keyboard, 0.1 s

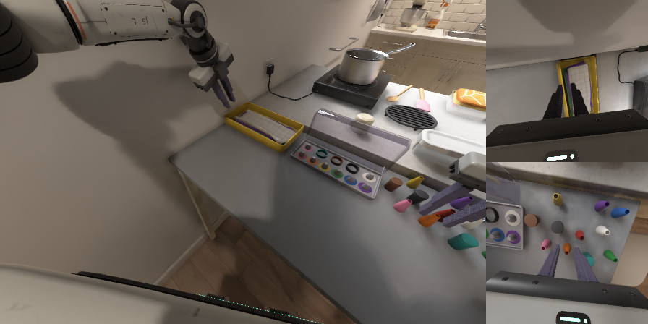R 479 384 170, 0 100 0, 76 0 -65, 36. L -50 285 548, 26 90 35, 59 -43 68, 20. Base. Head 10 48. Camera 426, 0 74 67, 100 0 0

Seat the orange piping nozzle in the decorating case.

R> f7
